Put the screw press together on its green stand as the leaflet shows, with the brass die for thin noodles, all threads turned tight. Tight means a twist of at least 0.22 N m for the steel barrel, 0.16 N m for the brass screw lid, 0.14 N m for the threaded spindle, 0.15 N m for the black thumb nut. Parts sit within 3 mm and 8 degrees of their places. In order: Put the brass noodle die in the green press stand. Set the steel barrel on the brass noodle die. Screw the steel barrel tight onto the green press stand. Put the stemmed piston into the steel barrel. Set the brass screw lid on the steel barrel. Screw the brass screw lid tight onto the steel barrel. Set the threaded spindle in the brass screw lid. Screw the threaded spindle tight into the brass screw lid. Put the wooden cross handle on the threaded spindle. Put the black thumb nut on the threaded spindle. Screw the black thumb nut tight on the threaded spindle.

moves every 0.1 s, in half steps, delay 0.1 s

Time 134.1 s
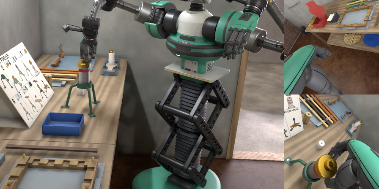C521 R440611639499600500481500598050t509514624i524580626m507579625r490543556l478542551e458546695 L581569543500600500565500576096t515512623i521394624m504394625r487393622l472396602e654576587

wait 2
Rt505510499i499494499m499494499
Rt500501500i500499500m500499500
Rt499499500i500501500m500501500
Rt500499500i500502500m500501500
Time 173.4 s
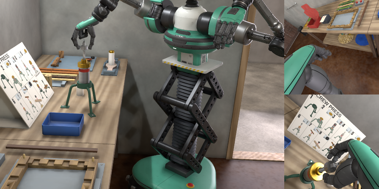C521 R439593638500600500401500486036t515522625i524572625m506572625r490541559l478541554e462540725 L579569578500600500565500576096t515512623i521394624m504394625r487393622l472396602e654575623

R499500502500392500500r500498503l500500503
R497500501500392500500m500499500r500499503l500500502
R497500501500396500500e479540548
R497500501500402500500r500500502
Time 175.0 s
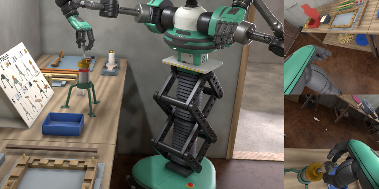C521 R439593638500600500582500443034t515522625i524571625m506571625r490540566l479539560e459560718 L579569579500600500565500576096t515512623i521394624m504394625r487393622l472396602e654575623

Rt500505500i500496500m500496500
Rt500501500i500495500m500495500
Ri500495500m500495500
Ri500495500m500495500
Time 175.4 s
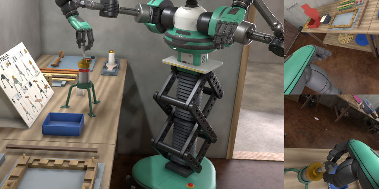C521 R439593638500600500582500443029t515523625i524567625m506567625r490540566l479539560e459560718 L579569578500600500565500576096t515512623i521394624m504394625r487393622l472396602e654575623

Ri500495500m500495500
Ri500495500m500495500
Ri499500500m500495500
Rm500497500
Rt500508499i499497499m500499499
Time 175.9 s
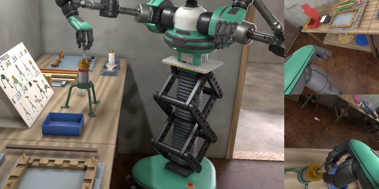C521 R439593638500600500582500443026t515522625i524563626m506561626r490540566l479539560e459560718 L579569578500600500565500576096t515512623i521394624m504394625r487393622l472396602e654575623

Rt500513498i499494499m500497498r500500497l500500498
R499500502500504500500t500511498
R500500500500518500500t500511497r500500497l501500497
R498500499500540500500i499494498m500496498r500500497l501501497
R497498501500572500500r500500497e466496588
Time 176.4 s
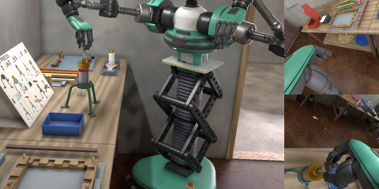C521 R439593638500600500579501439024t515524625i524563626m507561625r490540563l479539557e458560720 L579569578500600500565500576096t515512623i521394624m504394625r487393622l472396602e654575623

R497498501498594499500t502511498r500500497l500500498 Le498506499
R499498502498602499500t502512497m499495498r500500497l500500498
R501498503498602499500t503514497i499493498m499494498l500500498
R502498501498600499500i499492498r500501497l500501498
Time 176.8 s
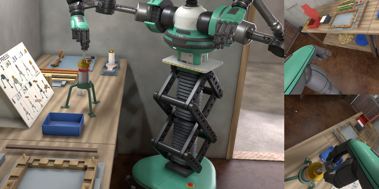C521 R439593638500600501527501404023t514524624i524563626m507562625r490540560l479539554e452558739 L579569579500600500565500576096t515512623i521394624m504394625r487393622l472396602e654575623

R503498499498598499500l500501498e507460525
R504498500500600500500
R504498500502602501500
R505498498502606501500t505513497r499501499l500501499
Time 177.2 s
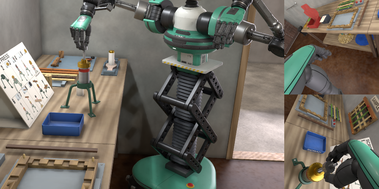C521 R438593639501600500455500411023t513525624i524563626m506562625r491541557l479541552e453550745 L579569579501600500565500576096t515512623i521394624m504394625r487393622l472396602e654575623

R505498498500610500500e526462431
R505498498502612501500
R505498498502612501500t506514497m500493497r500502499
R506500496502614501500e548490394
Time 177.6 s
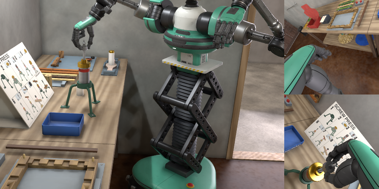C521 R438593639501600499404501471023t513525624i524563626m506562625r490541556l478542551e458543733 L579569579500600500565500576096t515512623i521394624m504394625r487393622l472396602e654575623

R506498496502614501500
R507498494503608499500
R507500494503600499500e565522402
R505500493503586499500t507513497i498491497e569522417
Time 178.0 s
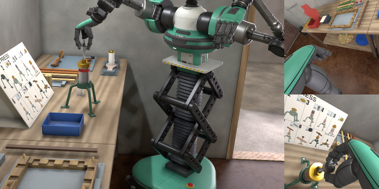C521 R438593639500600499414501551023t513525624i524563626m506562625r490543556l478542551e467545712 L579569579500600500565500576096t515512623i521394624m504394625r487393622l472396602e654575623

R505500493500550500500
R505500493500518500500
hold
Rt504511498
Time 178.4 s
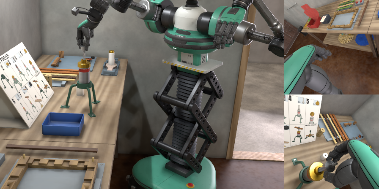C521 R439593639499600500441500581023t515526624i523564626m506563625r490543556l478542551e476548701 L580569579500600500565500576096t515512623i521394624m504394625r487393622l472396602e654575623

R502500495501498498500t503508499i499492498m500494498
R502500495501492498500t501502500i500498500m500498500
R503500493500484500500t500499500i500501500m500501500
R502500495500468500500i500501500m500501500
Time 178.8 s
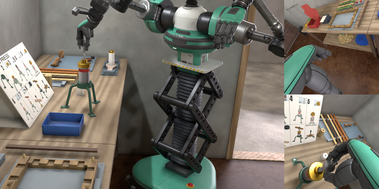C521 R439593639500600500439500579024t516525624i524565626m506564626r490543556l478542551e476547701 L579569579500600500565500576096t515512623i521394624m504394625r487393622l472396602e654575623

R501500494501450498500t500498499i500501499m500501499
R500500496501424498500t500497500i500501500m500501500e460470567
R502498496500400500500t500496500i499503499m500503499
R503496499500390500500t500498500e450476598
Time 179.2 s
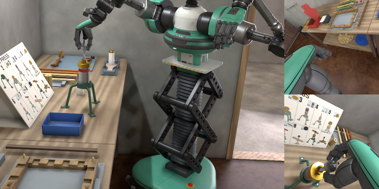C521 R439594638500600500410500544030t516523624i524568626m506568626r490543556l478542551e469543710 L579569578500600500565500576096t515512623i521394624m504394625r487393622l472396602e654575623

R502496501500390500500t501500500i500502500
R502498501500392500500t500501500e458504595
R500500500500392500500i500502500m500502500r500498504l500499504
R500500500500392500500l500499503
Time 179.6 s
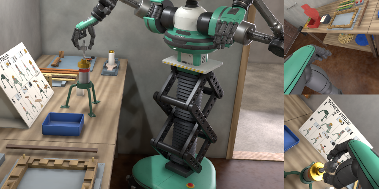C521 R439593638500600500407500464032t516522624i523570626m506569625r490543556l478542551e460540731 L579569579500600500565500576096t515512623i521394624m504394625r487393622l472396602e654575623

R499500502500392500500i500501499m501502500r500498507l501498506e473538567
R497500501500396500500l500499503
R496500498500400500500r500500504l500500503
R498502499500400500500r500500502l500500502
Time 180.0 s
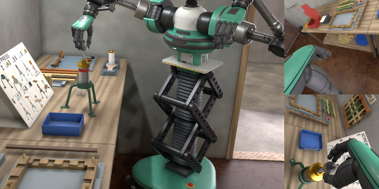C521 R439593638499600501460501408034t516522624i523571625m506571625r490541563l478540557e454548745 L579569579500600500565500576096t515512623i521394624m504394625r487393622l472396602e654575623

R498500499501400498500r500500502
R498502499501398498500t499501500r500500502
R501502498501394498500l501500501
R503502499501400498500
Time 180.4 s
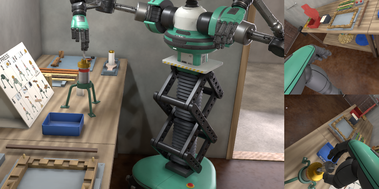C521 R439593638499600501524501403034t516522624i523571625m507571625r490541565l478540558e452557740 L579569579500600500565500576096t515512623i521394624m504394625r487393622l472396602e654575623

R503502499501408498500
R503502499500422500500
R504502500500454500500
R504500502
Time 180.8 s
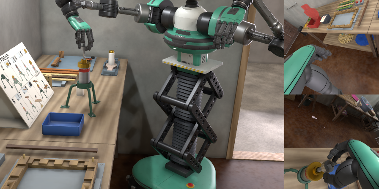C521 R439593638500600499582500443034t515523624i523571625m507571625r490541566l479540559e458560720 L579569578500600500565500576096t515512623i521394624m504394625r487393622l472396602e654575623

R501498503503496499500
hold
R500500500t501501500
hold
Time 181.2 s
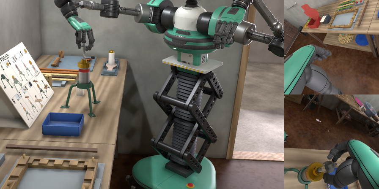C521 R439593638500600500584500446034t514522624i523571625m507571625r490541566l479540559e460560716 L579569579500600500565500576096t515512623i521394624m504394625r487393622l472396602e654575623

Rt501500500i500498500m500497500
Ri500496500m500495500
hold
Ri500496500m500495500
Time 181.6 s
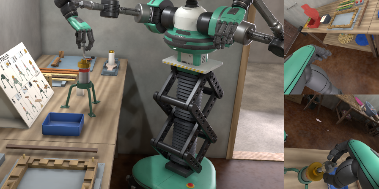C521 R439593638500600500584500446031t515522624i523569625m507568625r490541566l479540559e460560716 L579569579500600500565500576096t515512623i521394624m504394625r487393622l472396602e654575623

Ri500496500m500495500
Rm500495500
Ri500496500m500495500
Ri500496500m500495500
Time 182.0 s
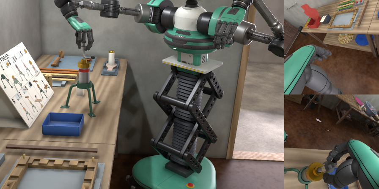C521 R439593638500600500584500446026t515522624i523564625m507562626r490541566l479540559e460560716 L579569578500600500565500576096t515512623i521394624m504394625r487393622l472396602e654575623

Rt500502500i500501500m500499500
Rt500507499i500500499m500499499
Rt501512498i500498499m499497498r500500497l500500498
Rt501513498i499495499m499495498
R502498501500504500500t501511498m499494498r500500497l501500497
R502498501499518502500t501511497i499493498m500493497r500500497
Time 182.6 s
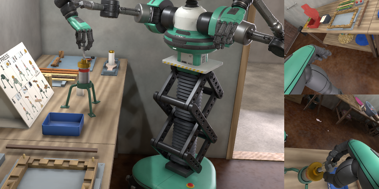C521 R439593638500600500584500446024t515525624i524564625m506562625r490541564l479540558e460560716 L579569578500600500565500576096t515512623i521394624m504394625r487393622l472396602e654575623

R500498500499538502500t501512497l501501498
R499498502500566500500t502513497r500500497l500500498e465496590
R499498502498590499500m500494498r500500497l500500498
R499498502498600499500l500500498
